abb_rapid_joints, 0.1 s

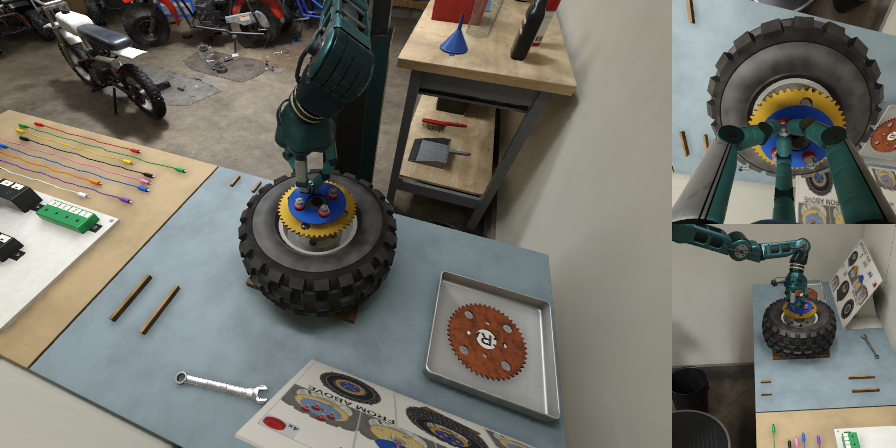R joints -10 54 32 -33 -110 -58, 597 37 217, 0 0 -100, 45 89 0, 9, tips 0 -13 152, 11 7 152, -10 6 151. Torso joints 835. Base. Camera 1009 177 615, -62 -13 -77, -22 98 1
MoveAbsJ [-10.3,54.5,32.0,-32.9,-109.8,-57.9], vmax, fine, tool0;
g_MoveTo 8.7;
Set_thumb [0.0,-13.0,151.8];
Set_index [11.5,6.6,152.4];
Set_middle [-10.2,5.9,151.3];
Set_torso [834.7];
Set_base [0.0,0.0,0.0];

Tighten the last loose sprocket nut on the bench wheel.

MoveAbsJ [-11.1,49.2,43.0,-37.5,-107.5,-71.9], vmax, fine, tool0;
g_MoveTo 9.8;
Set_thumb [0.0,-13.2,151.7];
Set_index [11.8,6.3,152.2];
Set_middle [-10.4,5.4,150.9];
